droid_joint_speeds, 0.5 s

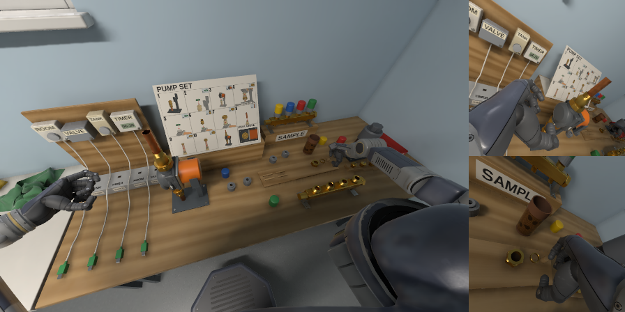R joints 85 77 -104 63 78 -35 9, 471 -614 63, 0 0 -100, 91 -42 0, 19, tips 16 23 106, 17 71 107, 6 44 74, -10 40 66, -22 39 59. L joints 90 31 -49 101 99 -88 20, 413 288 280, 8 -95 -30, -100 -9 0, 30, tips 16 -16 107, 16 -78 107, 6 -44 74, -10 -40 66, -22 -39 59. Torso joints 659. Base. Head -14 49. Camera 108 -20 667, 64 -16 -75, -25 -97 0

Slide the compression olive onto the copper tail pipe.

[-0.22, -0.18, 0.40, -0.54, 0.65, -0.29, -1.45, 0.78, 0.000, 0.000, 0.000, 0.000, 0.000, 0.000, 0.000, 0.000, 0.000, 0.000, 0.000, 0.000, 0.000, 0.000, 0.000, 0.00, 0.00, 0.00, 0.00, 0.00, 0.00, 0.00, 0.69, 0.000, 0.000, 0.000, 0.000, 0.000, 0.000, 0.000, 0.000, 0.000, 0.000, 0.000, 0.000, 0.000, 0.000, 0.000, 0.000, 0.000, 0.000, 0.000, 0.00, 0.00]
